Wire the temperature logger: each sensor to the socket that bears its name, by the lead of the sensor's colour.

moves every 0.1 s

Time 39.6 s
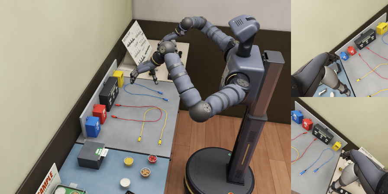C537 R538703637500600500403500522096t515488623i521606624m504606625r487607622l472604602e599680699 L500687528500600500597500478096t515512623i521394624m504394625r487393622l472396602e559685466

hold
Lm500502500
Li498500500m500519499r500511501l500502501
Li496500500m500544485r500542494l502524507
Li495500500m501554462r502563467l506554496
Lm502539457r503549448l507560468
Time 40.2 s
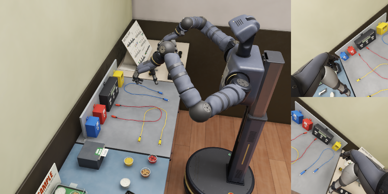C537 R538703637500600500403500522096t515488623i521606624m504606625r487607622l472604602e599680699 L500687528500600500597500478076t515512623i517395624m505448598r489451601l476440605e559685466

Li498500500m502516470l505537455
Lm501504488l501510466
Lm500501494
Lm500500496r500500498l500498495
Rm500498500 Lr500499496l501499497
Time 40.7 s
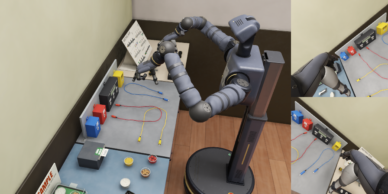C537 R538703637500600500403500522096t515488623i521606624m504606625r487607622l472604602e599680699 L500687528500600500597500478072t515512623i515394624m506456575r490460569l478461561e559685466

Ri498500500m500481499r500489501l500498501
Ri496500500m500456485r500458494l502476507 Lr500500498l500500499
Ri495500500m502446462r502437467l506446496 Lr500500499
Rm502461457r503451448l507440468
Ri498500500m502484470l505463455
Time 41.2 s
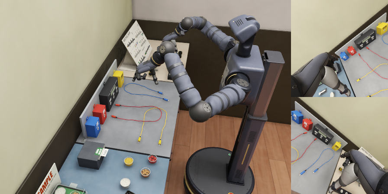C537 R538703637500600500403500522072t515488623i516604624m506545584r490540580l478540585e599680699 L500687528500600500597500478072t515512623i515394624m506456575r490460566l479461560e559685466

Rl501490466
Rm500499494
Rm500500496r500500498l500502495
Rr500501496l501501497 B501500496
Rr500501496 B504500485
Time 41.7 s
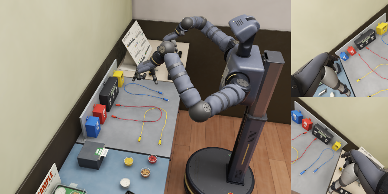C537 R538703638500600500403500523072t515488623i515606624m506544575r490540568l479539560e599680699 L500687529500600500597500477072t515512623i515394624m506456575r490460566l479461560e559685466

Rr500500498l500500499 B509500469
R499501503r500500499 L499500503 B513499454
L498501505 B516499443
R500501503 B519499436
B521499431
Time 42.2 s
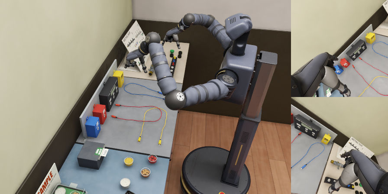C537 R545703661500600500409500542072t515488623i515606624m506544575r490540566l479539560e616680708 L486687562500600500591500458072t515512623i515394624m506456575r490460566l479461560e534685486

R501499500 L500499500 B521499428
B520499429
B519499434
B517499442
B514499453
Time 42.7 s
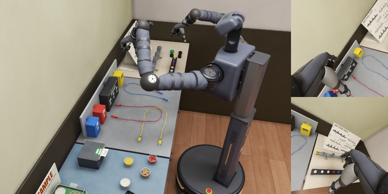C537 R560703687500600500422500563072t515488623i515606624m506544575r490540566l479539560e641680716 L478687606500600500578500437072t515512623i515394624m506456575r490460566l479461560e506684522

L501500497 B510499466
R500499497 B505500481
B502500498
R499499497 L500499496 B503500513
B508500529
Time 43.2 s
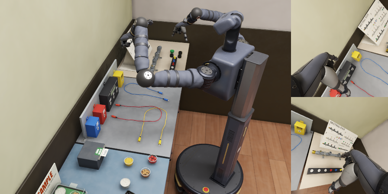C537 R561702690499600500424500564072t515488623i515606624m506544575r490540566l479539560e645680717 L478686610500600500576500435072t515512623i515394624m506456575r490460566l479461560e501685530

L498501499 B512500543
L497502500 B515500555
R497501499 B518501564
B520501571
L500499497 B520501573
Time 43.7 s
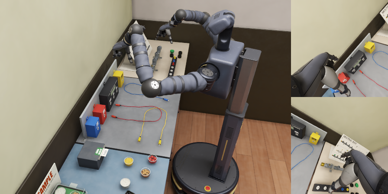C537 R530703677500600500411500546072t515488623i515606624m506544575r490540566l479539560e609680722 L467687580500600500589500454072t515512623i515394624m506456575r490460566l479461560e508685509

B520501572
B519501569
B517501562
L501500501 B514501551
B511500538
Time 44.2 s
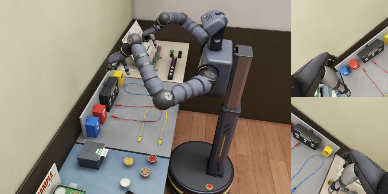C537 R504703657500600500403500524072t515488623i515606624m506544575r490540566l479539560e569680719 L464687548500600500597500476072t515512623i515394624m506456575r490460566l479461560e521685487

R502499501 B507500523
L501499502
R502500503 L501499503
hold
hold
